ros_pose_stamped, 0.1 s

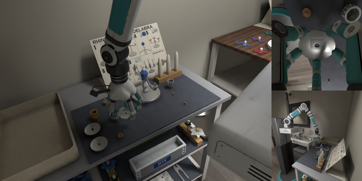R 534 119 954, 0 0 -100, 13 -99 0, 62, tips 0 -39 146, 37 -12 146, 23 31 146, -23 31 146, -36 -12 146. Base. Camera 85 414 1437, 63 -50 -59, -68 -73 -10
pose: {position: {x: 0.5340, y: 0.1193, z: 0.9537}, orientation: {x: 0.998, y: 0.066, z: 0.002, w: 0.000}}
gripper: {position: 0.0619}
thumb: {thumb_x: 0.0000, thumb_y: -0.0395, thumb_z: 0.1463}
index: {index_x: 0.0372, index_y: -0.0122, index_z: 0.1462}
middle: {middle_x: 0.0231, middle_y: 0.0313, middle_z: 0.1462}
ring: {ring_x: -0.0230, ring_y: 0.0309, ring_z: 0.1463}
little: {little_x: -0.0360, little_y: -0.0120, little_z: 0.1463}
base: {forward: 0.0000, left: 0.0000, turn_left: 0.000}

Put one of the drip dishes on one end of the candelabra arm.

pose: {position: {x: 0.5364, y: 0.0834, z: 0.9908}, orientation: {x: 1.000, y: 0.018, z: 0.001, w: 0.001}}
gripper: {position: 0.0470}
thumb: {thumb_x: 0.0000, thumb_y: -0.0320, thumb_z: 0.1445}
index: {index_x: 0.0256, index_y: -0.0083, index_z: 0.1426}
middle: {middle_x: 0.0153, middle_y: 0.0223, middle_z: 0.1423}
ring: {ring_x: -0.0159, ring_y: 0.0215, ring_z: 0.1430}
little: {little_x: -0.0252, little_y: -0.0082, little_z: 0.1432}
base: {forward: -0.0001, left: -0.0001, turn_left: 0.000}
